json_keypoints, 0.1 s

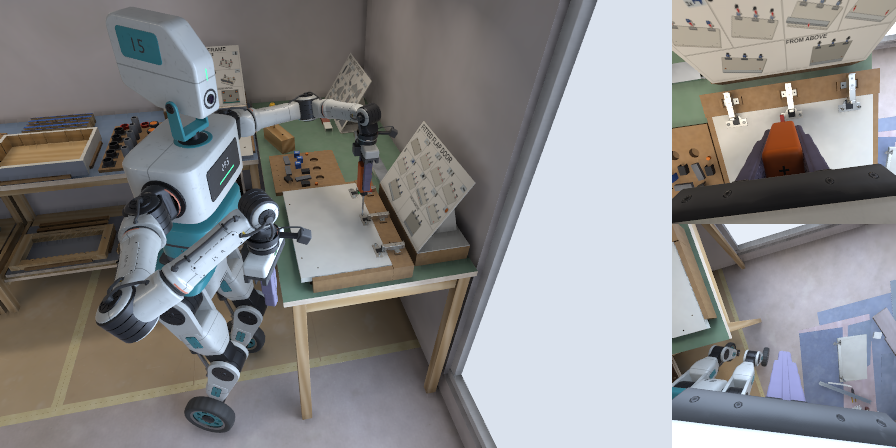R 377 -340 279, 0 0 -100, 0 -100 0, 0. L 504 300 185, 0 1 -100, 40 -92 -1, 42. Base. Camera 636 -933 1028, -14 76 -64, 98 19 1
{"right": {"points": [376.6, -340.1, 399.3, 377.1, -330.4, 279.3, 377.1, -350.4, 279.3]}, "left": {"points": [503.8, 298.8, 305.3, 515.9, 271.2, 185.1, 491.2, 327.8, 185.5]}, "base": [0.0, 0.0, 0.000]}

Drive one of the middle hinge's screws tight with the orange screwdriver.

{"right": {"points": [378.0, -339.9, 399.2, 378.2, -330.2, 279.2, 378.2, -350.2, 279.2]}, "left": {"points": [504.4, 299.4, 295.9, 509.0, 289.7, 175.9, 500.4, 309.3, 175.9]}, "base": [-0.1, 0.0, 0.000]}
